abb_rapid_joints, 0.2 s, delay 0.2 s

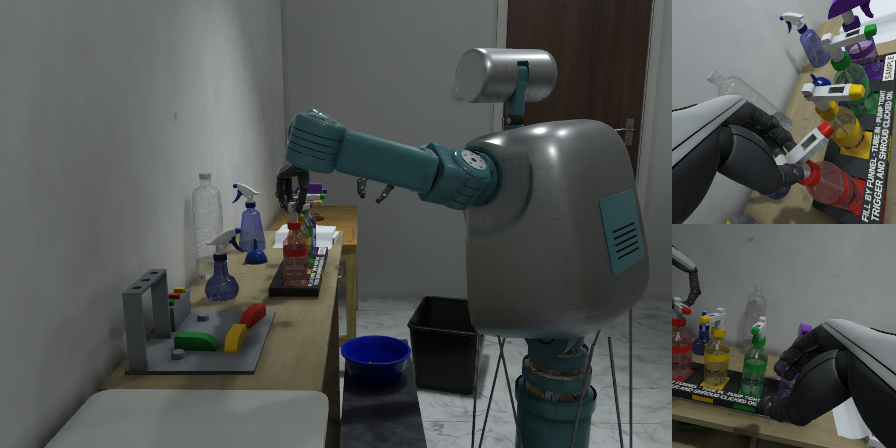R joints 68 32 -41 105 73 -55 27, 578 -28 950, -4 64 -77, 81 47 35, 32, tips 15 24 124, 21 70 125, 4 71 125. L joints 143 66 -116 119 77 -68 59, 544 293 968, 1 -2 -100, -100 -4 -1, 12, tips 16 -33 124, 24 -60 125, 6 -59 125. Torso joints 170. Base. Camera -521 1212 1225, 69 -69 -21, -71 -71 -2
T_ROB_R: MoveAbsJ [67.9,32.4,-40.7,105.1,72.9,-55.1,26.7], vmax, fine, tool0;
T_ROB_R: g_MoveTo 31.8;
T_ROB_R: Set_thumb [15.1,23.5,124.2];
T_ROB_R: Set_index [21.4,69.8,125.4];
T_ROB_R: Set_middle [4.0,70.7,125.5];
T_ROB_L: MoveAbsJ [143.1,65.5,-115.8,119.2,76.7,-68.2,58.6], vmax, fine, tool0;
T_ROB_L: g_MoveTo 11.7;
T_ROB_L: Set_thumb [15.5,-32.7,123.9];
T_ROB_L: Set_index [23.6,-59.9,125.3];
T_ROB_L: Set_middle [6.1,-58.9,125.0];
Set_torso [170.1];
Set_base [0.0,0.0,0.0];

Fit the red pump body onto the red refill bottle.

T_ROB_R: MoveAbsJ [67.9,32.4,-40.7,105.0,72.9,-55.1,26.7], vmax, fine, tool0;
T_ROB_R: Set_thumb [15.0,23.4,124.2];
T_ROB_R: Set_index [21.4,70.0,125.4];
T_ROB_R: Set_middle [4.0,70.7,125.4];
T_ROB_L: MoveAbsJ [137.1,69.8,-110.9,107.7,103.7,-58.0,0.6], vmax, fine, tool0;
T_ROB_L: g_MoveTo 0.0;
T_ROB_L: Set_thumb [16.5,-49.8,117.9];
T_ROB_L: Set_index [21.8,-50.9,122.3];
T_ROB_L: Set_middle [5.7,-50.6,121.5];
